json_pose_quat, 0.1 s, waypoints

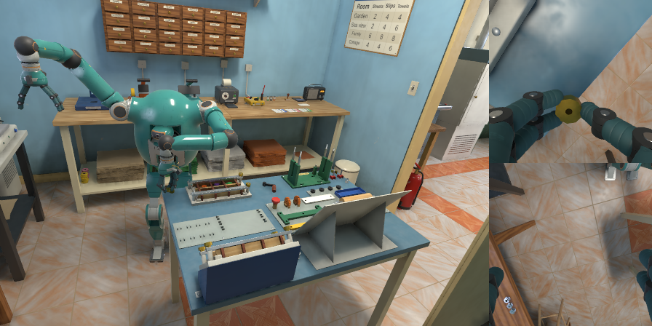R 373 -481 407, 0 0 -100, 0 100 0, 126, tips 0 -75 146, 12 74 147, -12 74 147. L 477 27 62, 1 -1 -100, 74 -67 1, 15, tips 0 17 144, 12 -15 146, -12 -15 146. Base. Camera 1650 128 805, -87 19 -45, 17 98 9
{"right": {"position": [0.373, -0.481, 0.407], "rotation": [0.000, 0.000, 1.000, 0.001], "gripper": 0.126, "thumb": [0.000, -0.075, 0.146], "index": [0.012, 0.074, 0.147], "middle": [-0.012, 0.074, 0.147]}, "left": {"position": [0.477, 0.027, 0.062], "rotation": [0.004, 0.915, 0.403, 0.002], "gripper": 0.015, "thumb": [0.000, 0.017, 0.144], "index": [0.012, -0.015, 0.146], "middle": [-0.012, -0.015, 0.146]}, "base": [0.000, 0.000, 0.000]}

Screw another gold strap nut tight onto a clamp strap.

{"right": {"position": [0.373, -0.481, 0.408], "rotation": [0.000, 0.000, 1.000, 0.000]}, "left": {"position": [0.490, 0.036, 0.091], "rotation": [0.003, 0.865, 0.502, 0.001], "gripper": 0.000, "thumb": [0.000, 0.002, 0.138], "index": [0.012, -0.002, 0.141], "middle": [-0.012, -0.003, 0.142]}}
